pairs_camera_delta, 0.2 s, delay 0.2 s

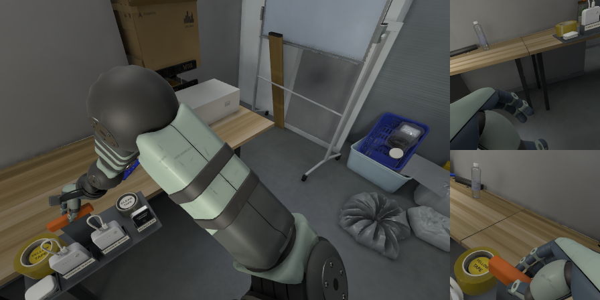R -400 168 526, -36 90 23, -75 -43 51, 11, tips 12 25 104, 17 50 105, 1 49 105, -11 47 102. L -399 659 158, 31 32 90, 83 37 -42, 35, tips 13 -16 104, 20 -63 105, 5 -63 105, -8 -34 55. Base. Head -57 40. Camera 1444, 0 -76 -64

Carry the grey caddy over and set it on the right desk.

R: position x=+1 y=-3 z=-3 rotation rx=-0.2 ry=+0.1 rz=-0.1 grip=-11 thumb thumb_x=+8 thumb_y=+47 thumb_z=-35 index index_x=-1 index_y=-27 index_z=-16 middle middle_x=+4 middle_y=-17 middle_z=-9 ring ring_x=+1 ring_y=-8 ring_z=-3 | L: position x=+0 y=+0 z=+0 rotation rx=+0.1 ry=+0.0 rz=+0.0 grip=-1 thumb thumb_x=+0 thumb_y=+0 thumb_z=+0 index index_x=+0 index_y=-1 index_z=+0 middle middle_x=+0 middle_y=+0 middle_z=+0 ring ring_x=+0 ring_y=+0 ring_z=+0 | base forward=-30 left=-45 turn_left=+0.0
